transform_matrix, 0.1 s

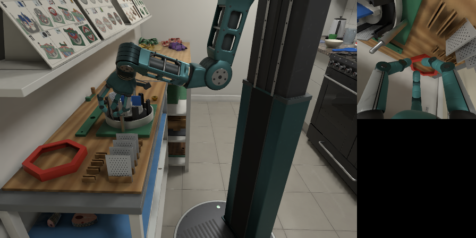R 444 -170 173, 37 -26 -89, 46 89 -7, 27, tips 0 -22 152, 19 11 153, -19 11 153. Base. Camera 525 600 527, -35 -81 -47, -92 40 0
matrix: -0.808 0.460 0.369 0.444 0.384 0.885 -0.261 -0.170 -0.447 -0.069 -0.892 0.173; gripper: 0.027; thumb: 0.000 -0.022 0.152; index: 0.019 0.011 0.153; middle: -0.019 0.011 0.153
base: 0.000 0.000 0.000

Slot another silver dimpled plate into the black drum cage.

matrix: -0.775 0.449 0.445 0.434 0.367 0.893 -0.261 -0.127 -0.515 -0.039 -0.856 0.158; thumb: 0.000 -0.022 0.153; middle: -0.020 0.012 0.153
